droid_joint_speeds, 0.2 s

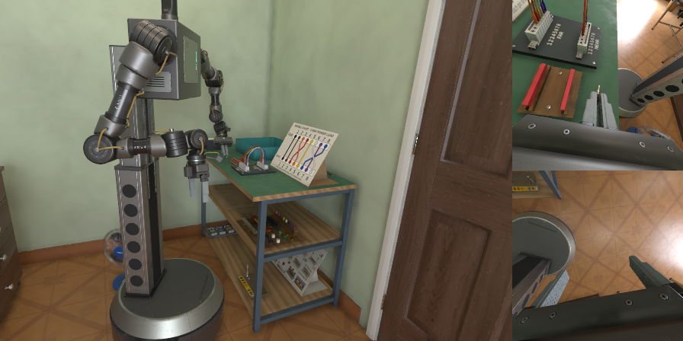R joints -29 9 -3 132 -35 -100 7, 224 -274 860, 11 -19 -98, 56 -80 22, 110. L joints 32 79 -120 84 22 38 -142, 209 492 837, 26 -68 -68, -92 -39 4, 5. Torso joints 890. Base. Camera 459 -1265 1265, -3 96 -28, 100 5 5

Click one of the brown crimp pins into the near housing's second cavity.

[-0.01, 0.00, 0.01, 0.00, 0.01, 0.01, -0.01, 0.00, 0.52, 0.45, 0.00, 0.17, -0.84, 0.67, -0.37, 1.00, 0.000, 0.000, 0.000, 0.00]
